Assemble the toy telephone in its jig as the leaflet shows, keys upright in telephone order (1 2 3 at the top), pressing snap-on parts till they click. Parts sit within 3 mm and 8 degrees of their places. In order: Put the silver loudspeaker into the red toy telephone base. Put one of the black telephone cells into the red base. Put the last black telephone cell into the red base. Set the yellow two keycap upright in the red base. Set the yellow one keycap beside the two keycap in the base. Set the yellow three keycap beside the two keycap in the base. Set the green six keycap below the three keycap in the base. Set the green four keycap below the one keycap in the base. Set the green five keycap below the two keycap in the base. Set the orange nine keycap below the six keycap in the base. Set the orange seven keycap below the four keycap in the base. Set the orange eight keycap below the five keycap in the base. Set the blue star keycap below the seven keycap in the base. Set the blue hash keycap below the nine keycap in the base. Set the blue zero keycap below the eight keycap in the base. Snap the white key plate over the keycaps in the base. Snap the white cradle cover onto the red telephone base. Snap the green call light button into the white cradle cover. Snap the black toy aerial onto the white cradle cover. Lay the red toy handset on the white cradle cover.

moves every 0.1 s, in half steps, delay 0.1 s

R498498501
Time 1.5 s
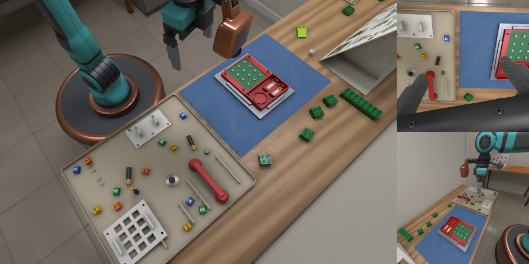C565 R495600349500600500558500581110

R496506491500496500500
R490516473500492500500
R482536444500484500500
R475554415500476500460
R469570391500466500460
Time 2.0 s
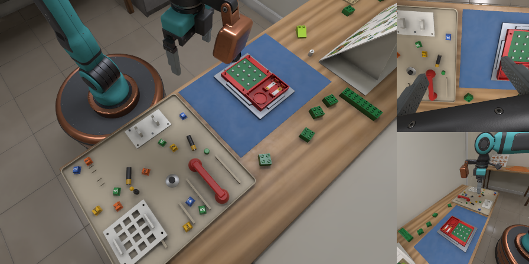C565 R494603345500600500555500583110

R464580374500458500460
R459588365500452500464
R457590361500450500500
R457590358497448499500
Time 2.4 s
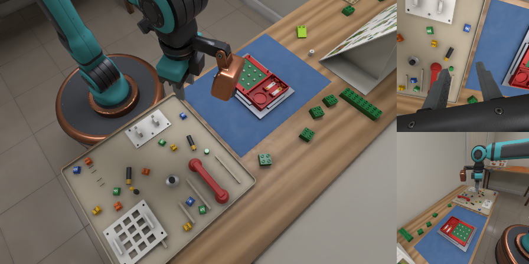C565 R489614327500600501538499593034

R458592358497448499500
R459594362498448500500
R460594367498450500500
R465594383498456500500
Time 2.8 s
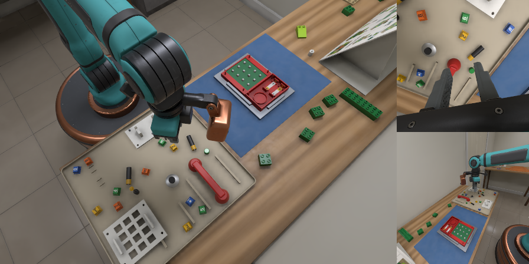C565 R483629306500600501511499599034

R472588403498464500500
R479578432498472500500
R487564459498480500500
R494542479
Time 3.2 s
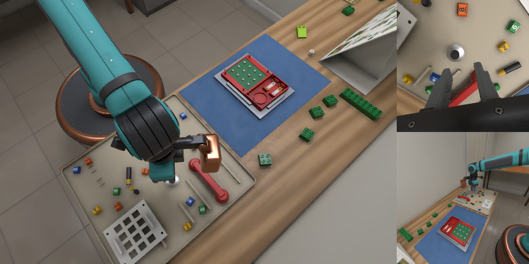C565 R478643289500600501489499599034

R497524494498494500500
hold
hold
hold
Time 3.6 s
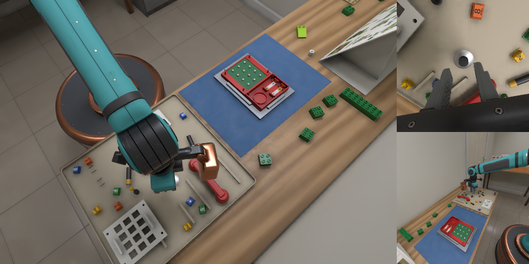C565 R477649286500600500484500599034

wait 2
R500496502
R499494504
hold
R499494504
hold
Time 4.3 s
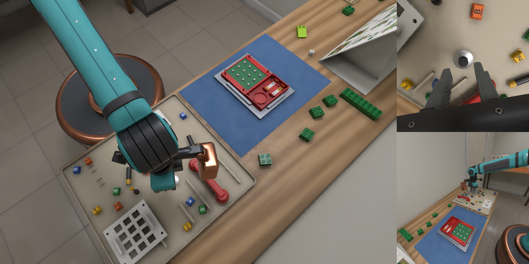C565 R477649286500600500484500599034

hold
R502512502
R504528503500500502500
R504540503
R504542503
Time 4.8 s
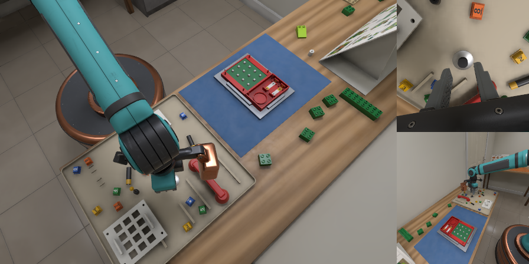C565 R478651286500600500484500599034

R502536502
R500532502
R500524502
R500518502
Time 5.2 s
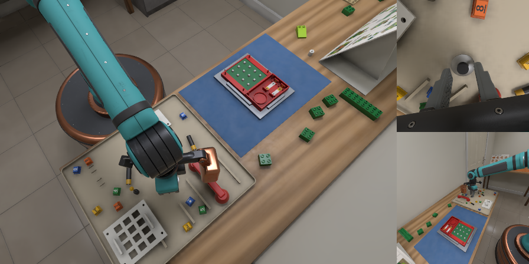C565 R478657286499600500484500599034

hold
hold
hold
hold
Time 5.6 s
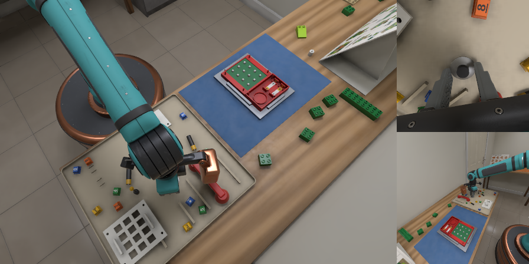C565 R478659286499600500484500599034

R500498502500500500466
hold
hold
hold
hold
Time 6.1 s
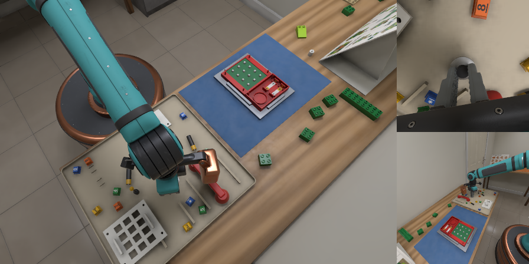C565 R478659286499600500484500599016

hold
R500492502
R500470502
R503444507
R522422526
R547416548
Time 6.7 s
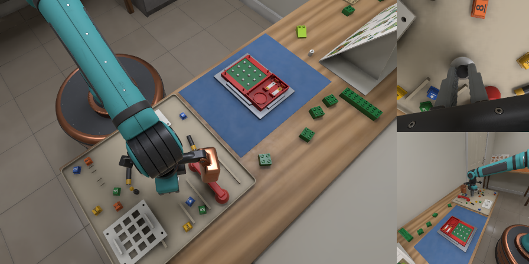C565 R478655287499600500484500599016

R577434577
R598454597
R610476611
R617488616
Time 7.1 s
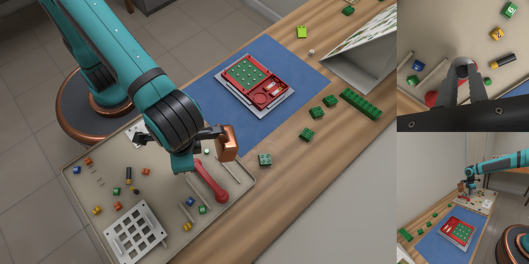C565 R490645298499600500484500599016

R618494619
R620498619
R620498621
R620498619
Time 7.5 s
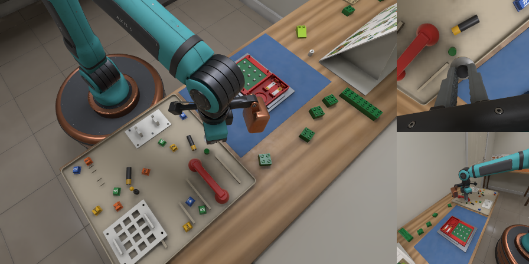C565 R508644315499600499484500599016

R620498619
R618500619
R617500616
R611500612
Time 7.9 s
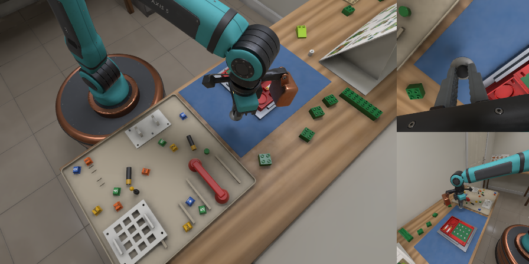C565 R527644333499600499484500599016

R601502600
R585506585
R564512565
R545512546
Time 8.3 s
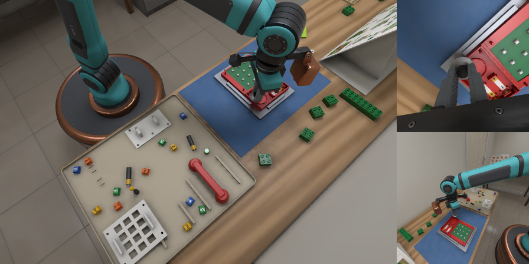C565 R542645349499600500484500599016

R526510527
hold
hold
hold
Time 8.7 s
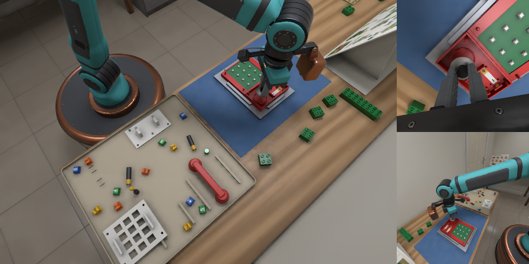C565 R547647353499600500484500599016

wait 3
R496498497
R494498497
hold
R496496499
hold
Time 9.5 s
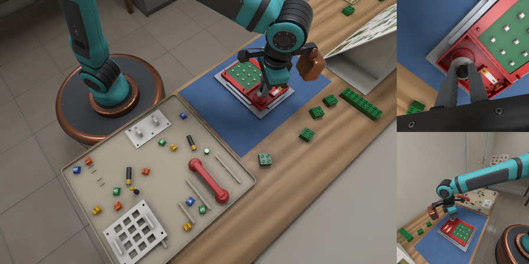C565 R546647353499600500484500599016

hold
R500512502
R500528502500500498500
R500536502
R498534502
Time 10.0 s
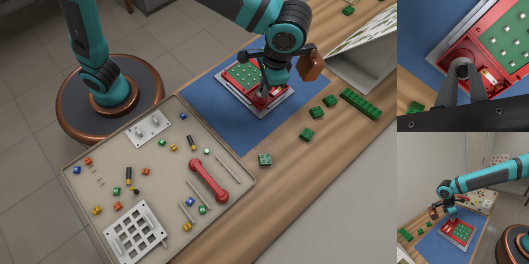C565 R547648353499600500484500599016

R498526500
R498522500
R498516500
R498512500
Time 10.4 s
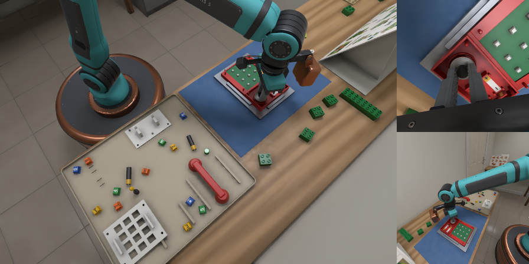C565 R547654353500600500484500599016

hold
hold
hold
hold
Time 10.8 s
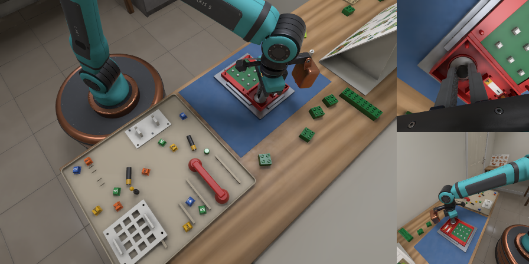C565 R547656353500600500484500599016

R498498500500500500510
R498498500500500500507
hold
hold
hold
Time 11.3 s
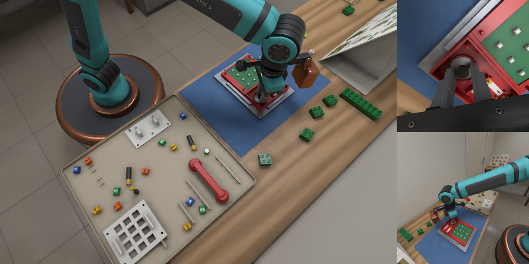C565 R547656353500600500484500599023

hold
R498474500
R492452497500502500500
R461440477500514500500
R422446453500530500500
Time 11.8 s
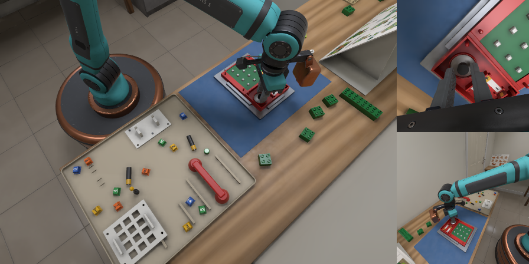C565 R546652353500600500484500599023

R385464428500546500500
R362480415500558500503
R352490408500564500500
R346496406500568500500
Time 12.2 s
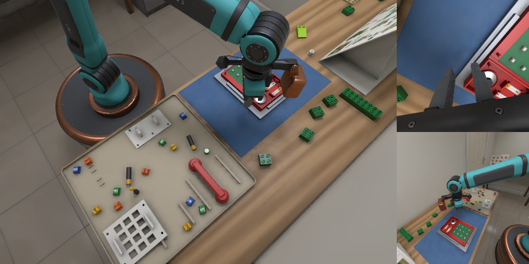C565 R530647342500600500508500600026

R345498405498572500500
R344498405498574500500
R345498405498576501500
R345498406499578503500
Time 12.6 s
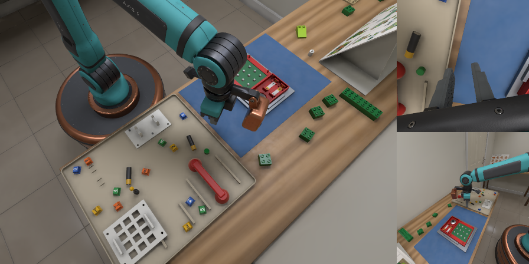C565 R507646328501600501545499589026

R346498406499578503500
R347498406500578503500
R346498404499576501500
R346498405499574501500
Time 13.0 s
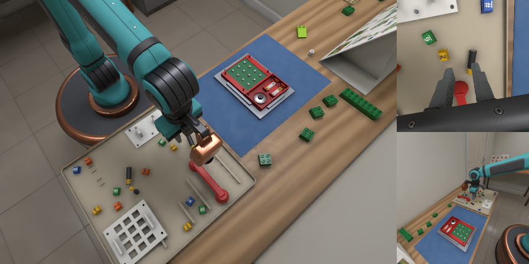C565 R483646313501600501577499563026

R347500407499570502500
R352502409498564503500
R366508419498556504500
R387514430497546503500
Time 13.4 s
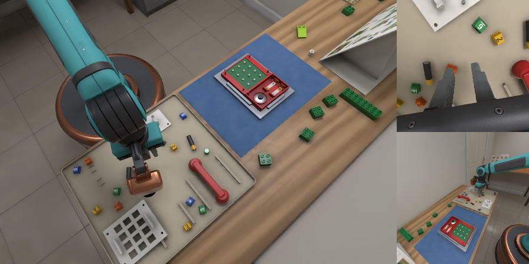C565 R460647299501600501595499531026

R417522449498534501500
R444524465498524502500
R468520482
hold
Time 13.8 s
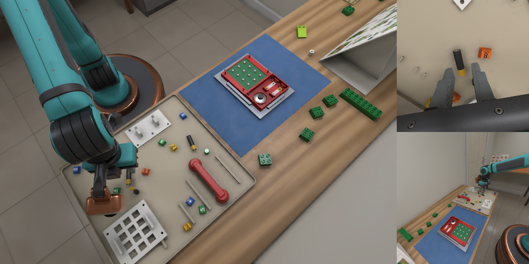C565 R447650290501600500599499512026

hold
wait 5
R502498504
hold
hold
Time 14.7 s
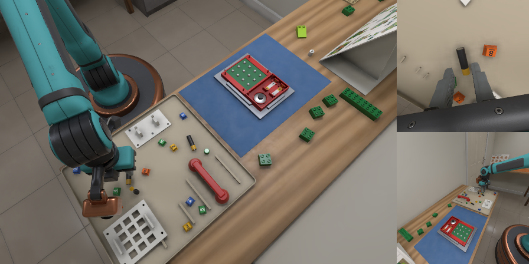C565 R446651290500600500599500511026

hold
hold
R500512502
R500528500500502500500
R500538500
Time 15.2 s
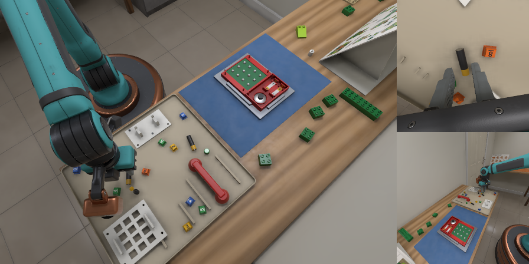C565 R446652290500600500599500511026

R500540500
R500532502
R500526502
hold
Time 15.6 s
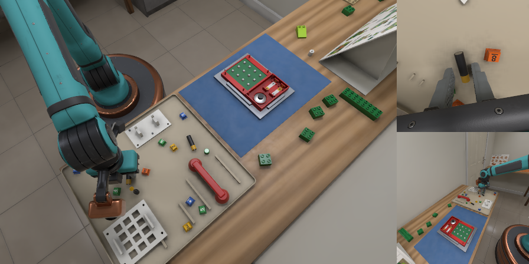C565 R446658290500600500599500510026

R500506502
hold
hold
hold
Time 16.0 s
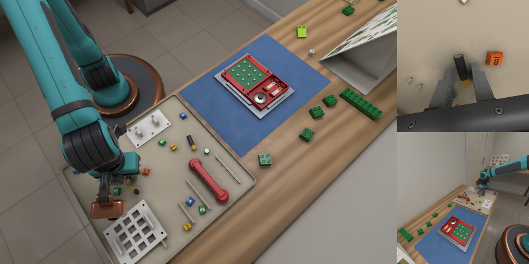C565 R446660290500600500599500510026

R500498502500500500474
hold
hold
hold
hold
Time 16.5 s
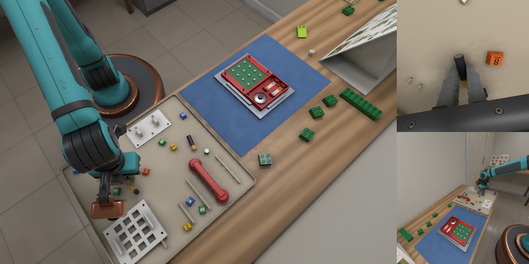C565 R446660290500600500599500510013

hold
R500488502
R500474502
R509450509500492500500
R528430521500478500500
R558426540500462500500
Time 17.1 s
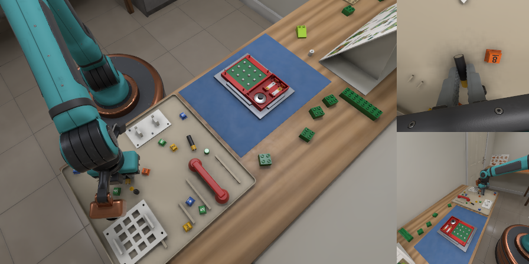C565 R447657290500600500599500511013

R595438561500448500500
R620458576500438500500
R636476588501432498500
R642488591501426498500
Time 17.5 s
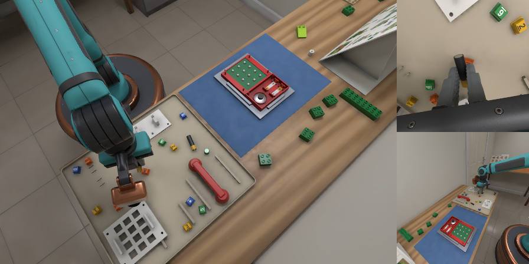C565 R458648297499600500594501534013

R645494592501422498500
R645498593501420498500
R643498592501418498500
R643500593501418499500
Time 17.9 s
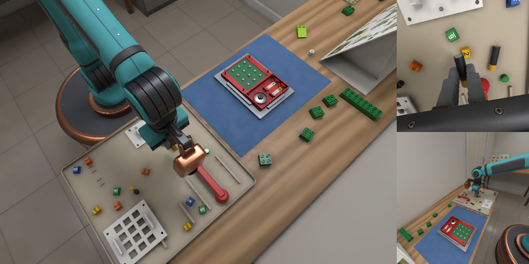C565 R480646310499600499573501568013

R643498593502416499500
R645500592502416499500
R645500593502416499500
R645500591502416499500
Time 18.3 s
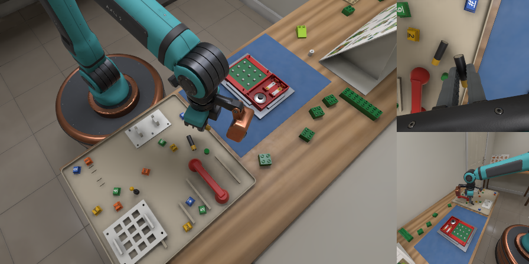C565 R502646324499600499537501593013

R645498592502416499500
R645498593502418500500
R645498593502420498500
R644500591502424498500
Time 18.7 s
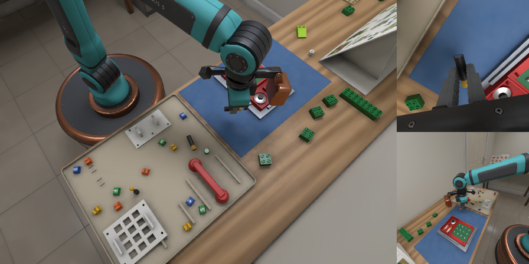C565 R525646338499600499493501600013

R638500589502428498500
R628502581502436499500
R614504571503446499500
R592508558501458498500
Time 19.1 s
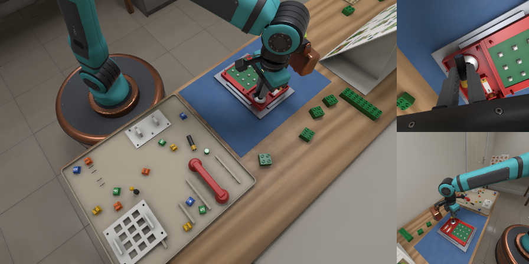C565 R547646352500600500455500589013

R567512543501470498500
R542512527501480498500
R521508516
hold
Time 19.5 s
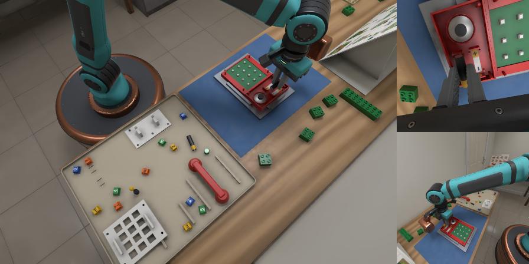C565 R559648360500600500438500579013

hold
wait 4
R497496497
R495496496
hold
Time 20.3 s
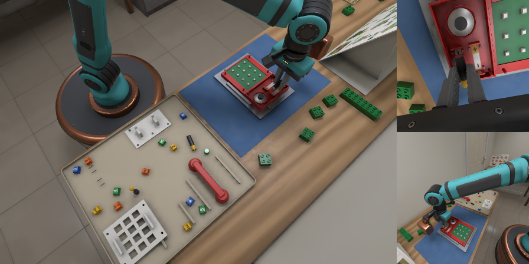C565 R560649361500600500437500577013

hold
hold
hold
R499510502
R499522502
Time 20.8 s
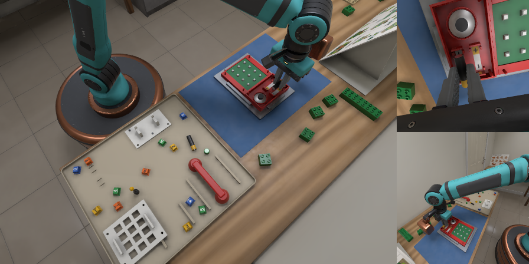C565 R560649360500600500437500577013

R499526502
R497520500
R497512500
hold
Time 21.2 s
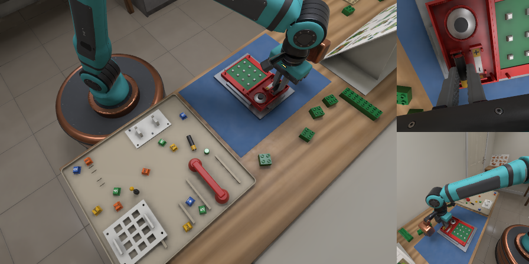C565 R560653360500600500437500577013

R498504499
R497504497
R497504497
hold
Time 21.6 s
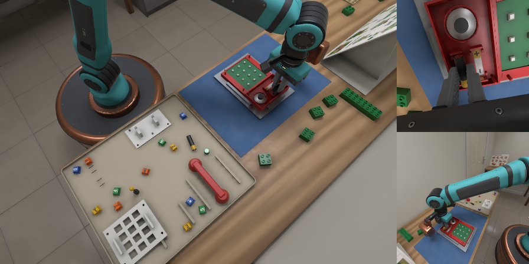C565 R560654360500600500437500577013

hold
R497498500
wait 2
R497498500500500500510
R497498500500500500503
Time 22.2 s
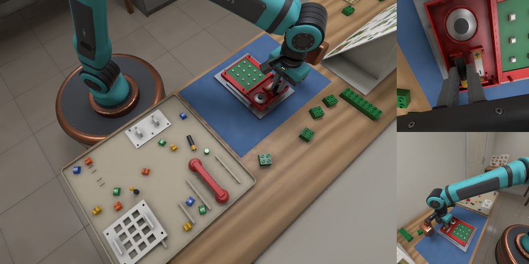C565 R560654360500600500437500577013

hold
hold
hold
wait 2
R498484499
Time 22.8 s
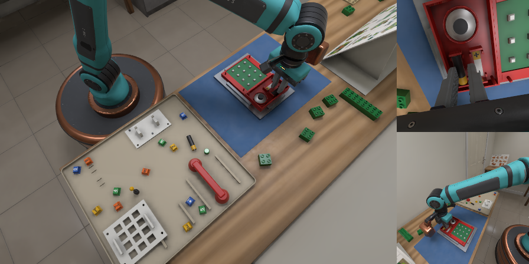C565 R560654360500600500437500577016

R494470498500498500500
R471456482500486500500
R442452463500472500500
R407460440500456500500
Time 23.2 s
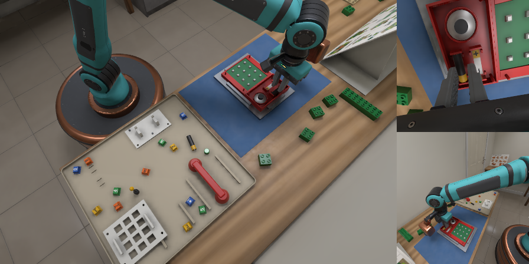C565 R559652360500600500436500576016

R381472423500442500511
R366486413500432500500
R358492407500426500500
R356496407500422500500
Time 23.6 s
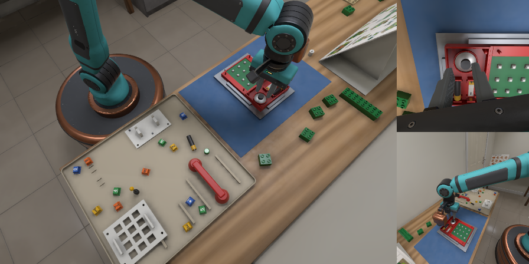C565 R544647349500600500417500556027

R355498406498420501500
R355498406498420501500
R356498407498420501500
R358498409498424502500
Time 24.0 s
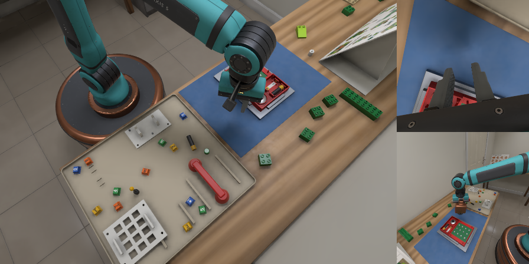C565 R522647335501600500402501518027

R364502413500430502500
R379508422500440502500
R398516434500450502500
R424522453498464502500
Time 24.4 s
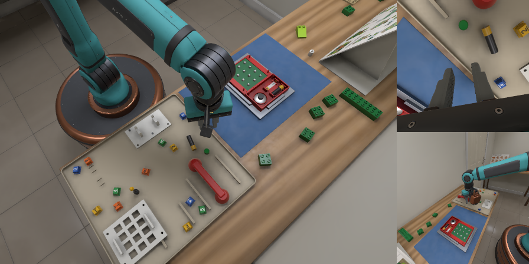C565 R501647321501600501402501479027

R451524469498474501500
R472520484
hold
hold
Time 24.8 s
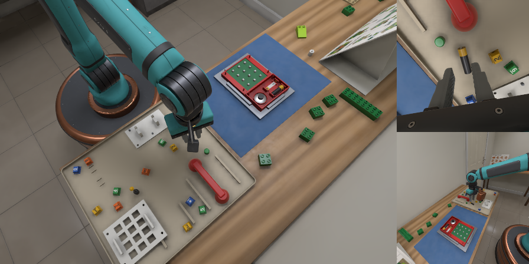C565 R491650315500600500407500462027

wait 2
R500498500
hold
R502498501
hold
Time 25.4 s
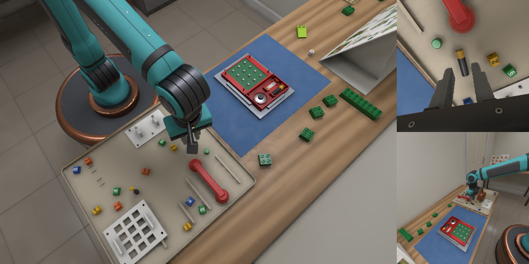C565 R491651314500600500408500462027

hold
R501514503
R498528504
R498540504
